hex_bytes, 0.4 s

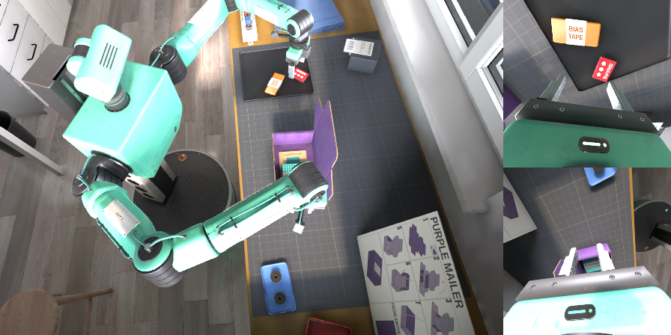R 72 880 273, -1 100 1, -100 -1 6, 38. L 103 992 897, 0 100 0, 49 1 87, 83. Base. Camera 1101, -7 90 42, 100 8 0

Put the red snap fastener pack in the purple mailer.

800800800800800800A778B09CD9A17F68139284D1800800800
